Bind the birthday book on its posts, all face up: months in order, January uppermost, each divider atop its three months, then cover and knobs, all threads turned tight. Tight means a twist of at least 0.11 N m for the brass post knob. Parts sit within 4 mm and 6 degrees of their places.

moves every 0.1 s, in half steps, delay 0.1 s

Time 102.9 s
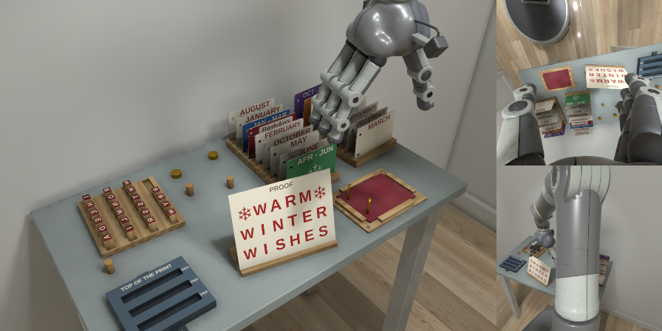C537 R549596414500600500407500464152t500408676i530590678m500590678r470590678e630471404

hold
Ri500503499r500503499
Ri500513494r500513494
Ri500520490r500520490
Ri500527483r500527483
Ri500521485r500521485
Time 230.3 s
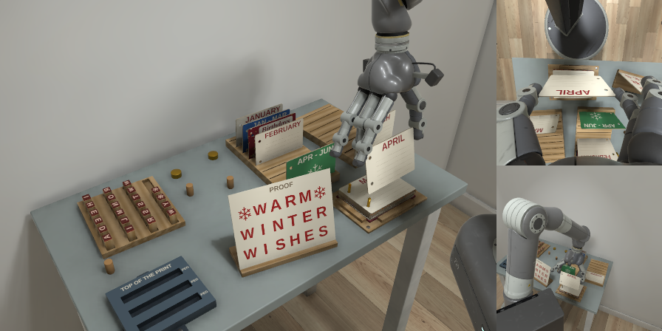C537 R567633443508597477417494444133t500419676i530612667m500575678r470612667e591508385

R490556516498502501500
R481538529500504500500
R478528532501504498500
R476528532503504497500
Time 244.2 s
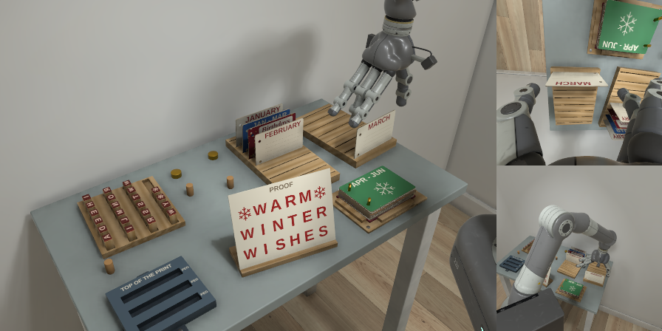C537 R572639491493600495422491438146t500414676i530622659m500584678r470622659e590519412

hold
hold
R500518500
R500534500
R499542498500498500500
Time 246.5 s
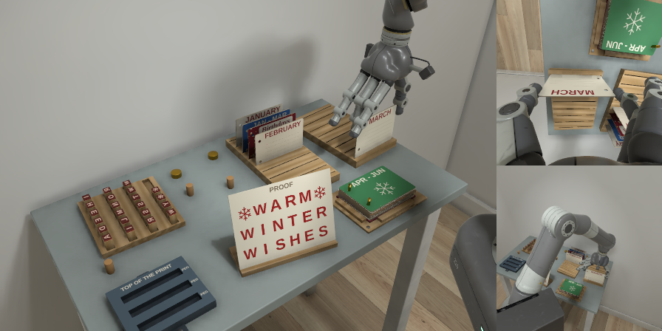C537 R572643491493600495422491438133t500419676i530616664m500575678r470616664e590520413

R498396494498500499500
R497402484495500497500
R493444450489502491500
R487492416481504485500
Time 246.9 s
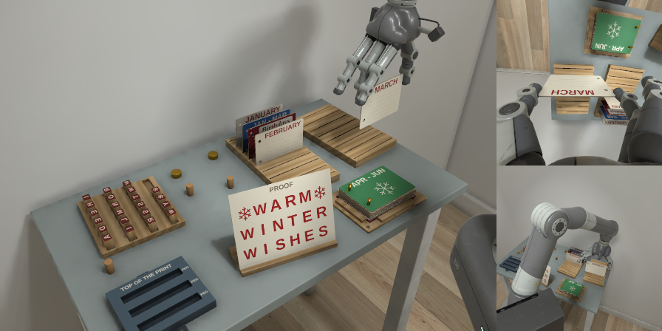C537 R572622489494600494422491438133t500419676i530612666m500575678r470612666e592514403

R485520400478504482500
R484530398478502482500
R485532396476502482500
R485534394476504482500
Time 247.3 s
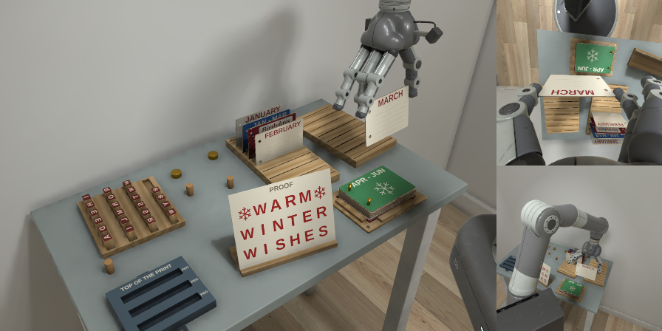C537 R570623469505598480420492441133t500419676i530612666m500575678r470612667e590512397

R486538398478504482500
R487544408478502484500
R491558442484502488500
R492566480
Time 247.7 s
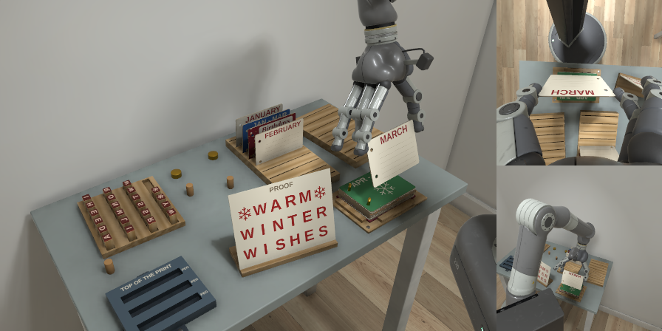C537 R567631447517592465417494444133t500419676i530612666m500575678r470612667e586512396

R488554510
R481536527500502500500
R476530532502504499500
R478532530501504498500
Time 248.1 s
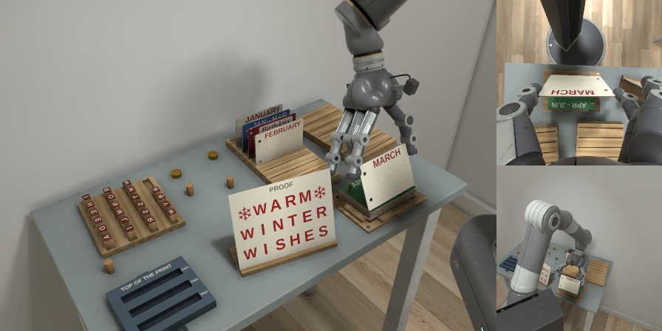C537 R564643447519590462417494445133t500419676i530612666m500575678r470612667e581516404

R481538527503504497500
R484542522505502496500
R488544516505502496500
R493540511503502497500
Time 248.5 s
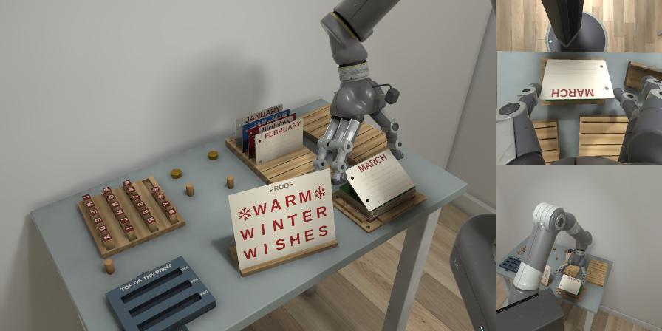C537 R560651453520590462415497447133t500419676i530612666m500575678r470612667e575522412

R497524505
hold
hold
hold
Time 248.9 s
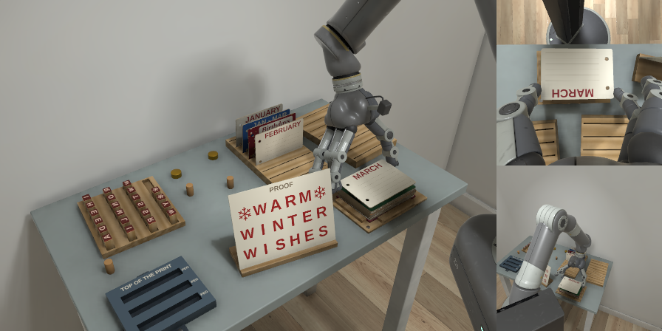C537 R559657454522590463415499448133t500419676i530612666m500575678r470612667e573525415

R505502509
R509504516500498500500
R508504512
R503506503
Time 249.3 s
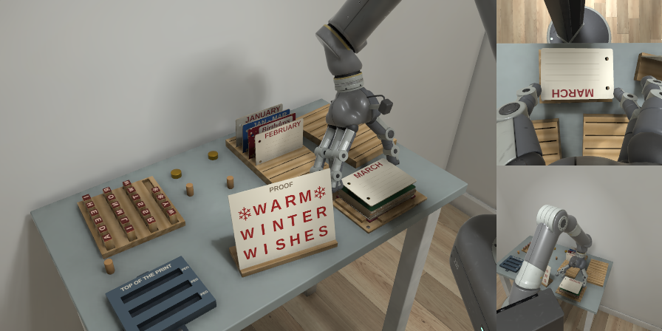C537 R560657456522591464415499448133t500419676i530612666m500575678r470612667e573526416

R499508498
R499510498
R500516500
R500520500m500497500
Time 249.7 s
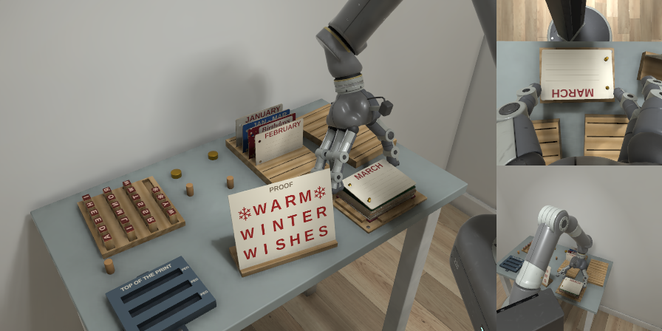C537 R560659456522590463415499447133t500419676i530612666m500575678r470612667e573527417

R500514500t500501500m500499500
Rt500499500m500501500
Rt500497500m500502500
Rt500496500m500503500
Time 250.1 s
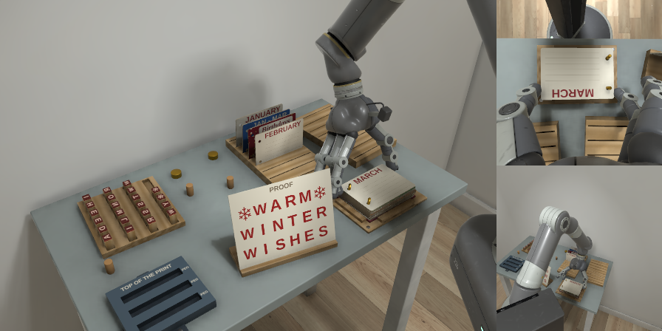C537 R560661456522591463415499447134t500418676i530612666m500576678r470612667e572528418

Rt500496500i500501499m500505500r500501499
Rt500498500i500507496m500506500r500507496
Ri500509494r500509494
Ri500508493r500509493
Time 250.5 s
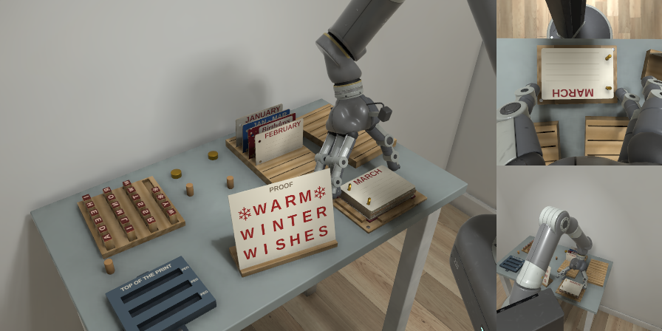C537 R560661456522591464415499447144t500414676i530614665m500581678r470614665e572528418

Ri500505496
Ri500503497r500505496
hold
Ri500505496r500504496
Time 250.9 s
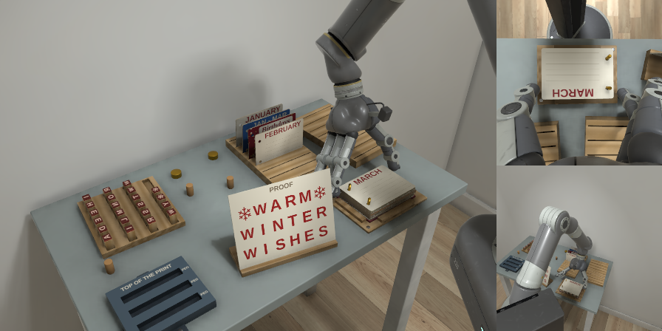C537 R560661456522591464415499447146t500414676i530620661m500583678r470620661e572528418

Rt500501500i500505496
hold
R500498500501500502500i500504496
R502482499506500507500i500502498
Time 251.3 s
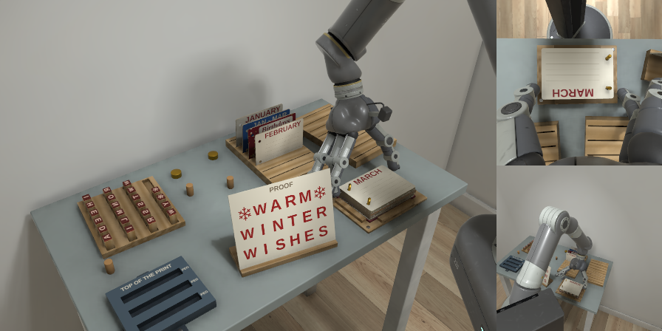C537 R560661456522591464415499447146t500414676i530623659m500583678r470624657e572528418

R502462499514500511500
R503438497521500515500
R501424496527500519500
R499418496528500523500
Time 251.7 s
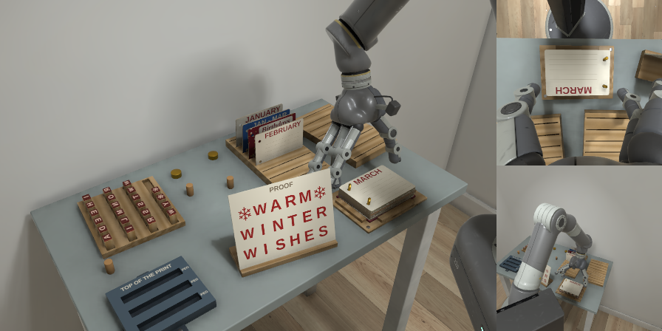C537 R560654456515595472415498447145t500415676i530624657m500583678r470624657e578520409

R490420503528500523500
R463434522524502518500
R434450539517500514500
R415474551507498510500
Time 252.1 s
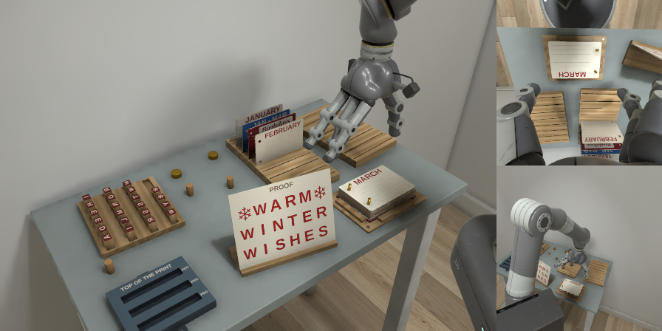C537 R557637458499600493415495447145t500415676i530624657m500583678r470624657e588510390

R408490555
R406500556499500502500
R404502556
R406502556501500502500
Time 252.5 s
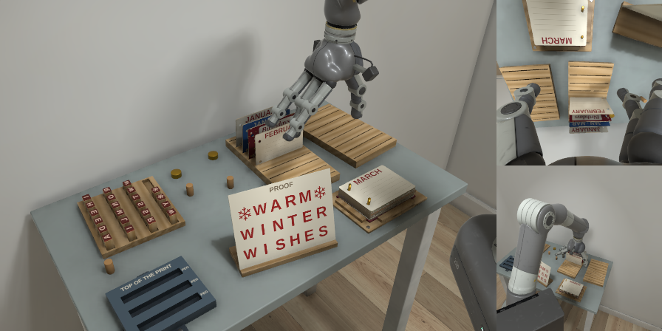C537 R537633470494600496416493446145t500415676i530624657m500583678r470624657e581514398

R412504554501500504500e460542556
R430518544
R456530534501500502500
R476526518
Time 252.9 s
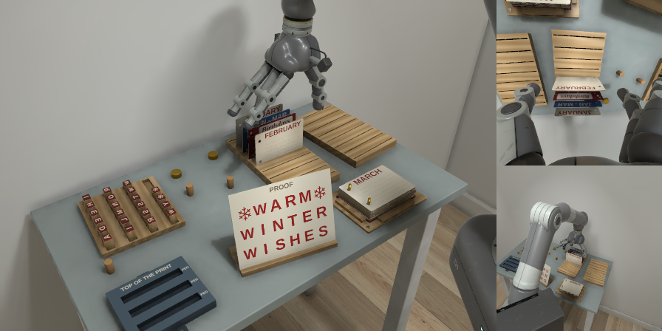C537 R518635481494600495416492446145t500415676i530624657m500583678r470624657e572523410

R494516508
R501506504
R501504502501500502500
R500504500
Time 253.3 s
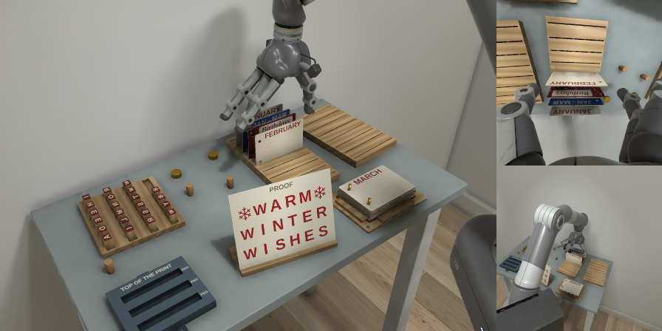C537 R515639484493600495416492446145t500415676i530624657m500583678r470624657e569526414

hold
hold
hold
R500518500
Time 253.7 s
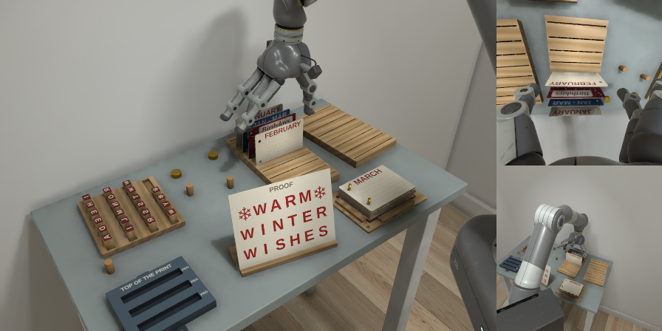C537 R515639484492600495416491446145t500415676i530624657m500583678r470624657e569526414

R502534499
R502542499
R501538498
R501522498
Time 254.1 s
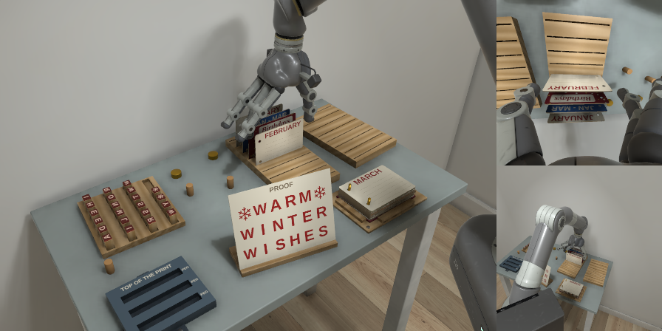C537 R515646484493600495416491446145t500415676i530624657m500583678r470624657e568528416

R500506500
hold
Rt500504500m500495500
Rt500512500m500488500
Rm500489500
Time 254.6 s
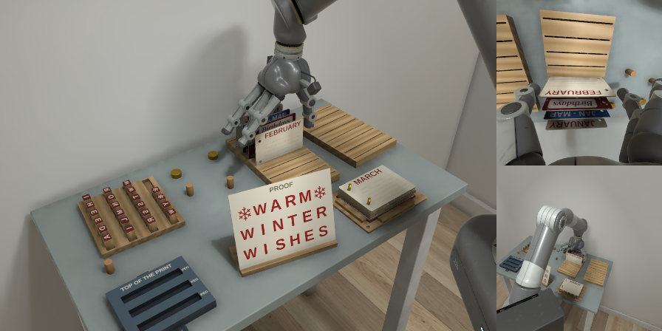C537 R515648484492600495416491446143t500416676i530624657m500582678r470624657e568529417

Rt500499500i500499501m500498501r500499501
Rt500498501i500495504m500497502r500495505
Rt500500501i500493506m500493502r500494505
Rt500504501i500493506m500494501r500493506
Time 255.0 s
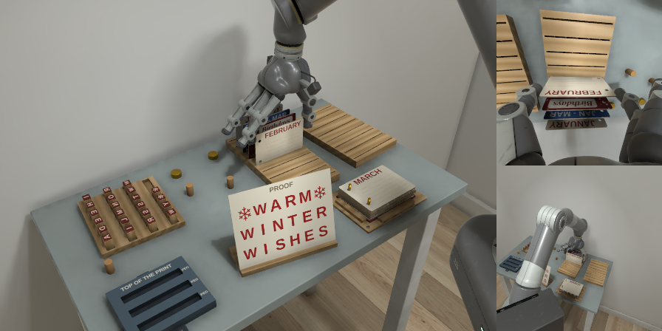C537 R515648484492600496416491446135t500419676i530623658m500577678r470623658e568529417

Ri500493505m500496500
Ri500496503r500495504
R500496500i500497502r500497502
R500476500i500498502
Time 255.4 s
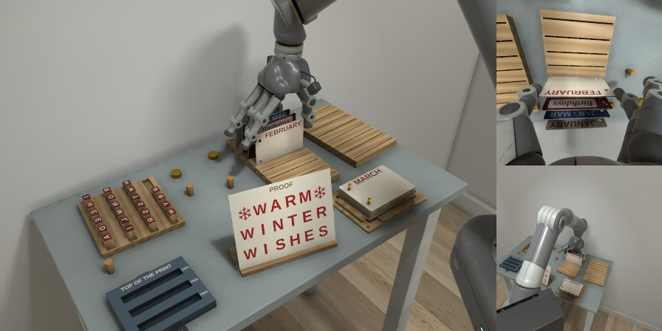C537 R515648484492600496416491446133t500420676i530614665m500576678r470616664e568529417

R500452500i500497502r500498501
R500424500i500498501r500497502
R501404498i500501499m500495501
R505394494498498499500i500500499
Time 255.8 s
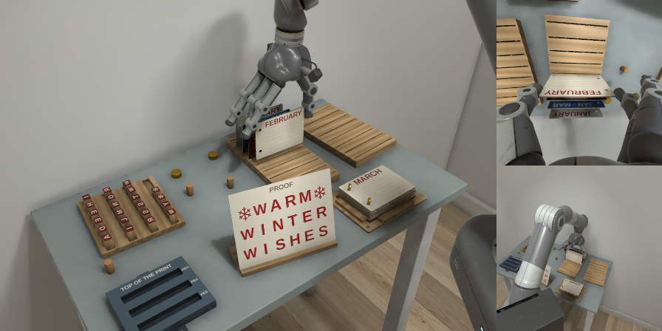C537 R515638484492600496416491446133t500420676i530611668m500576678r470613666e570526413

R513402488495498497500
R539440469492500494500
R567484446486500489500
R580510434484498488500
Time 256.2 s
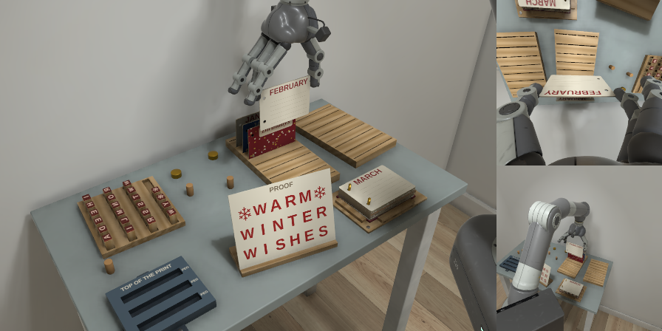C537 R519619481494600493417491446133t500420676i530611667m500576678r470611667e575520406

R582520433483498486500
R584524433483498486500
R584524431481498487500
R584522431481498487500
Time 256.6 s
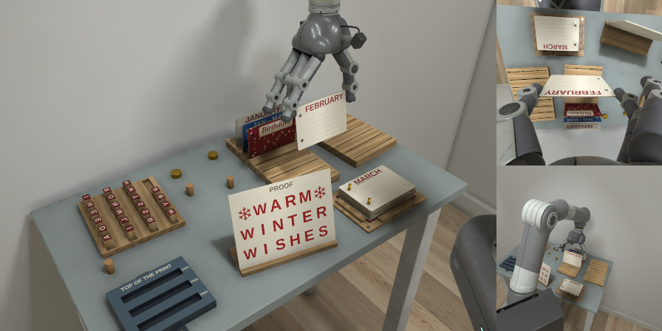C537 R537622466503598482417492445133t500420676i530611667m500576678r470611667e581515400

R582522433481498487500
R582524433483498486500
R582526431483498486500
R575540436484498488500
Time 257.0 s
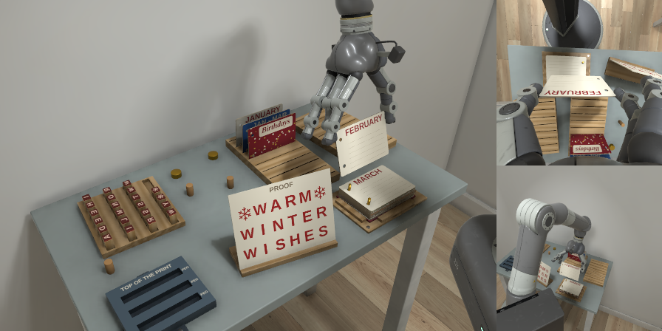C537 R556627451512595470417493445133t500420676i530611667m500576678r470611667e585512395

R565556447486498489500
R539568471
R509570495497500497500
R488554516
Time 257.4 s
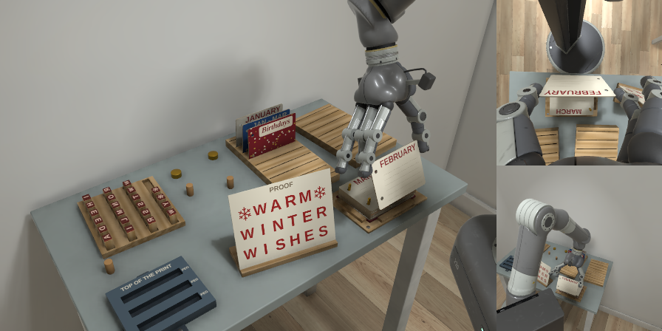C537 R569638440518591462417494444133t500420676i530611667m500576678r470611667e586512396

R478536530499502498500
R475524535
R475524535502504499500
R475526535503504497500
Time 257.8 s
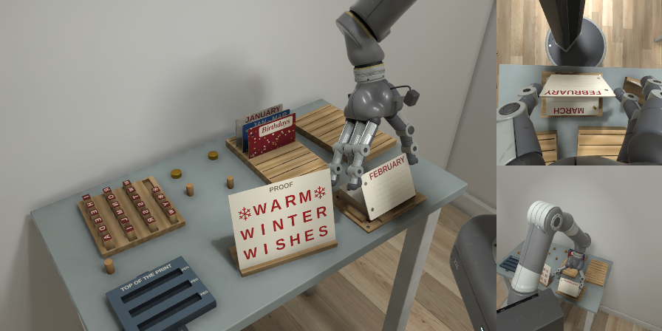C537 R565647445519590461416494445133t500420676i530611667m500576678r470611667e580518406

R476530532505504496500
R477532528505502496500
R482532522505502496500
R491520513
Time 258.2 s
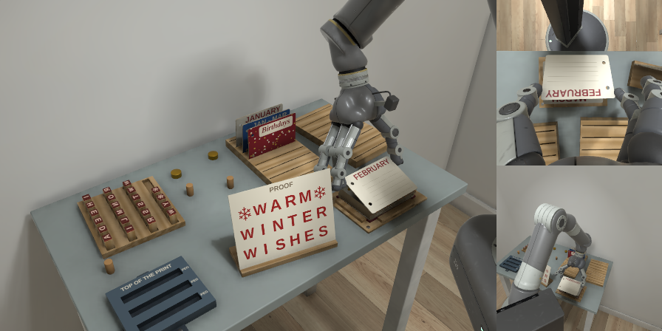C537 R560654452521590463415498448133t500420676i530611667m500576678r470611667e575523413

R499506504
hold
hold
R505500509
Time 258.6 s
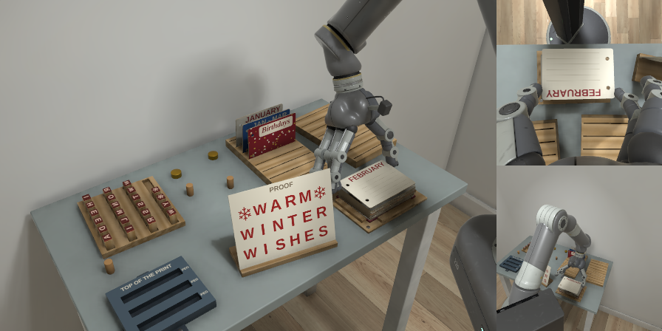C537 R559657454521591464414500448133t500420676i530611667m500576678r470611667e573525415

R511500515
R510502512
R504506505
R500508500
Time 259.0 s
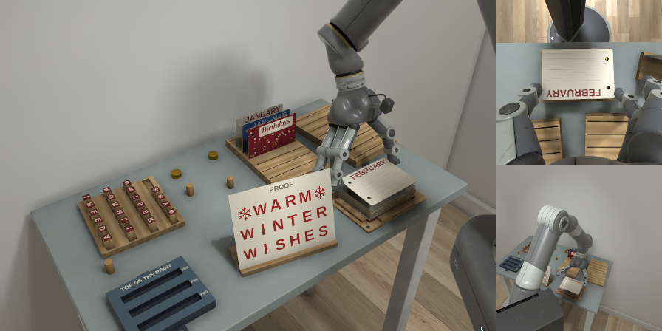C537 R560657457521591464414499448133t500420676i530611667m500576678r470611667e574526416

R500510500
R500514500
R500518500t500502500m500496501
R499512498t500501500m500499500
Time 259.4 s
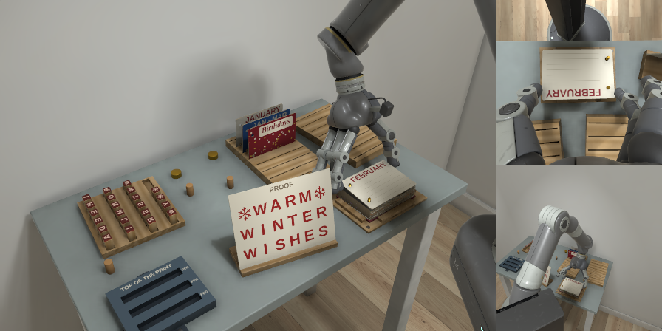C537 R560659457521591464415499448133t500420676i530611667m500576678r470611667e573527417

Rt500499500m500501500
R500500500t500498500m500502500
Rt500496500m500503500
Rt500496500m500504500
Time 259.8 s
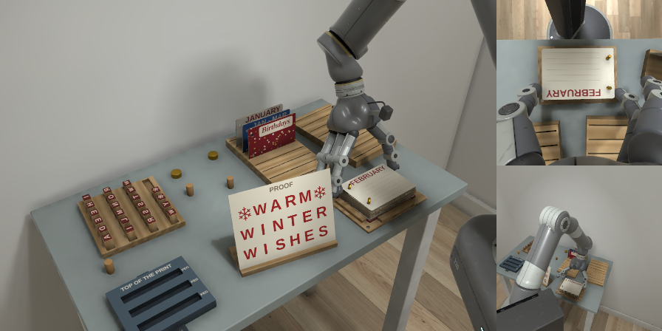C537 R560661456521591464414499448136t500418676i530611667m500578678r470611667e573527418

Ri500506496m500505500r500506495
Ri500508494r500510493
Ri500510493r500510492
Rr500507494
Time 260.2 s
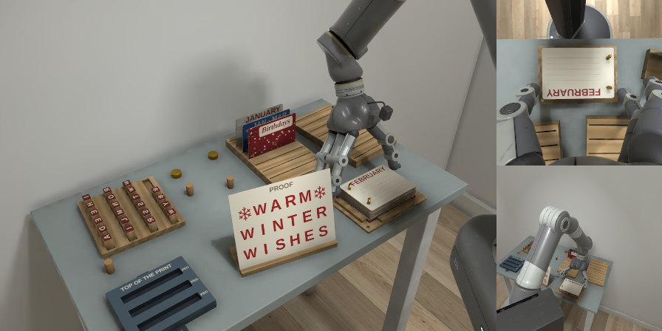C537 R560661457521591464414499448145t500415676i530616664m500583678r470617663e573528418

Ri500505496r500503497
Ri500503498
hold
Rr500505496
hold
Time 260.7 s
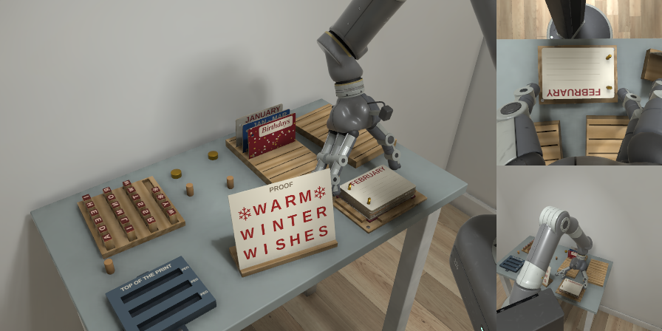C537 R560661457521591464414500448146t500414676i530625657m500584678r470620661e573527418

R500496500
R500482500505500503500
R501464498513500509500
R503444495521498515500
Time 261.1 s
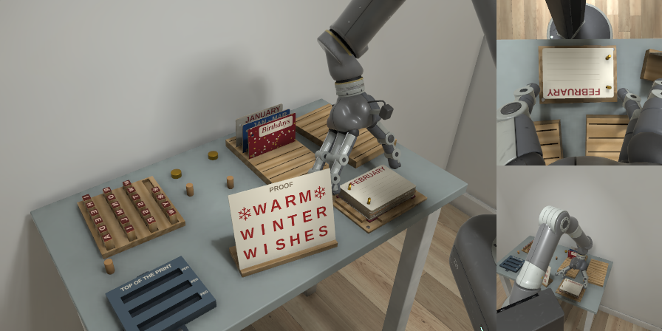C537 R560659457521591465414500448146t500414676i530625657m500584678r470624657e574526416

R503430497525498520500
R499422498528500523500
R493424504527500521500
R471434521522500518500
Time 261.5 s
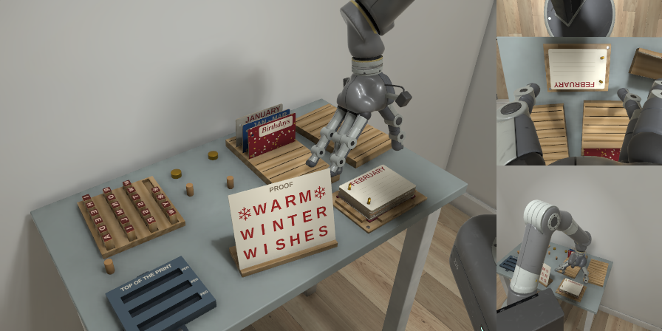C537 R560645457507598483415497447146t500414676i530625657m500584678r470625657e584513399

R446448541517500516500
R429470555509498510500
R420488562504498505500
R417500565
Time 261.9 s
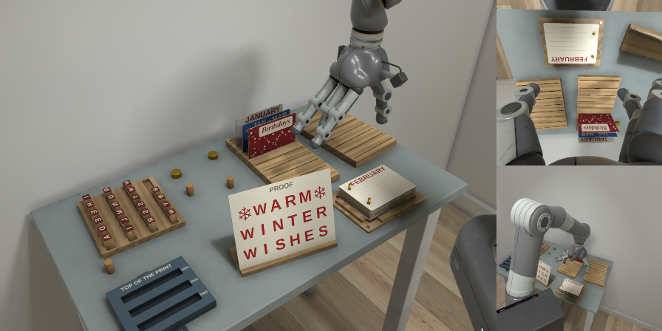C537 R550633465496600496416495446146t500414676i530625657m500584678r470625657e587510392

R416502567499500502500
R417502565
R417502565
R417500565501500504500
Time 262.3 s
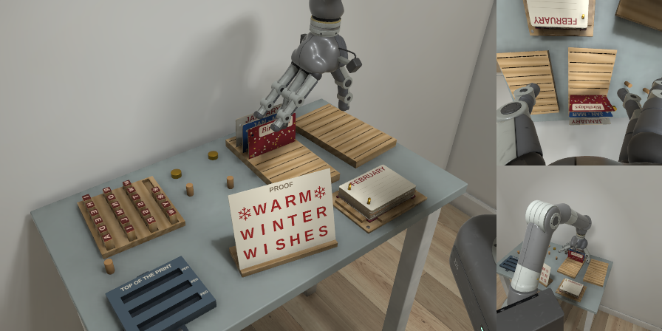C537 R531633479495600495416493446146t500414676i530625657m500584678r470625657e577518406

R417500565
R419502564
R424506560501500502500
R444520548
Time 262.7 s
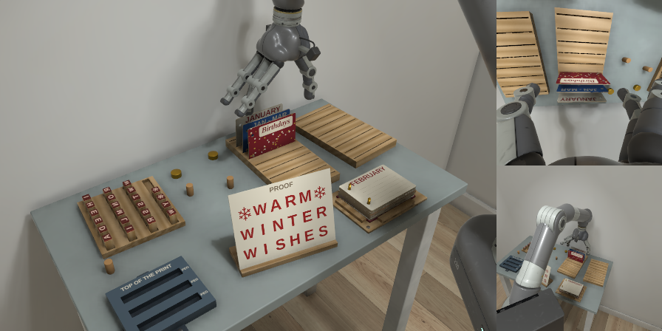C537 R513634493494600495416492446146t500414676i530625657m500584678r470625657e567531418

R468532533
R484526517
R493512506
R499504502
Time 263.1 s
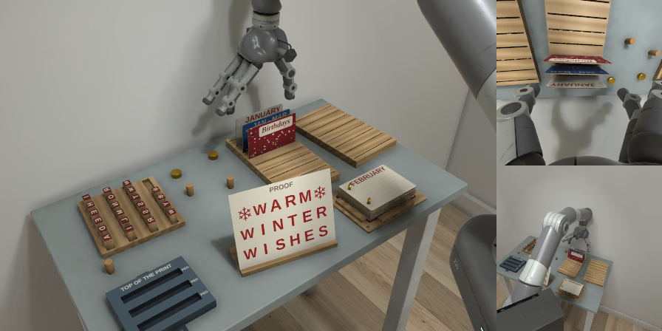C537 R504639501494600495416492446146t500414676i530625657m500584678r470625657e560541425

R502504501
hold
R500500500
hold
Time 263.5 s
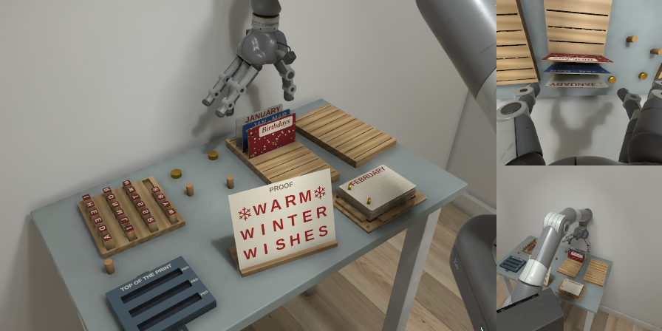C537 R504640501493600495416492446146t500414676i530625657m500584678r470625657e560541426

hold
R500518500
R500534500500498500500
R499542502
R499538502
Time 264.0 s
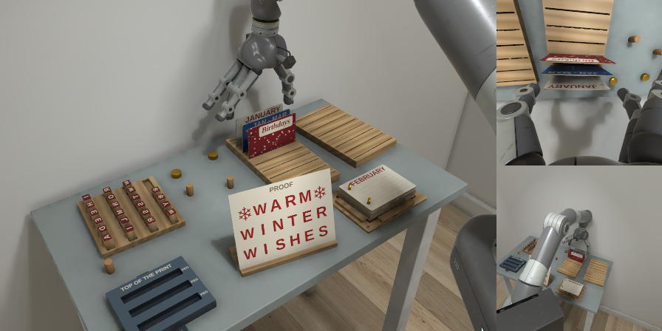C537 R504643501493600495416492446146t500414676i530625657m500584678r470625657e560542427

R498522501
hold
hold
Rt500504500m500495500
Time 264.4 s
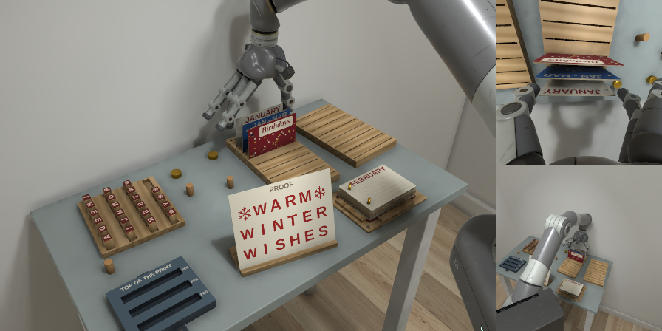C537 R504649502493600495417492445146t500414676i530625657m500584678r470625657e559545428

Rt500512500m500487500
hold
Rt500507500m500499500
Rt500498501i500499501m500495502r500498501
